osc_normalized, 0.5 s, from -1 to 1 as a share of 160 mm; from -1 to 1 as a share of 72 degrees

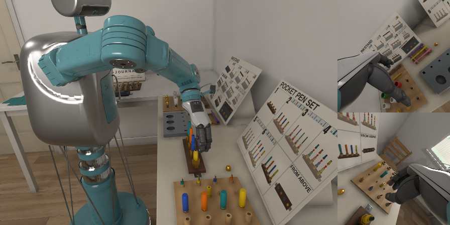R 482 -343 129, 0 -8 -100, 9 -99 8, 21, tips 15 29 125, 24 64 125, 7 65 126. L 409 238 225, 0 0 -100, -100 0 0, 96, tips 15 12 123, 21 -106 124, 4 -106 125. Base. Camera 388 -909 492, 0 92 -40, 100 -3 -7

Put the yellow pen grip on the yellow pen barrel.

[0.021, -0.176, -0.048, 0.001, -0.003, 0.280, 0.57, 0.000, 0.000, 0.000, 0.000, 0.000, 0.000, 0.000, 0.000, 0.000, 0.000, 0.000, 0.000, 0.000, 0.000, 0.000, -1.00, 0.000, 0.000, 0.000, 0.000, 0.000, 0.000, 0.000, 0.000, 0.000, 0.000, 0.000, 0.000]
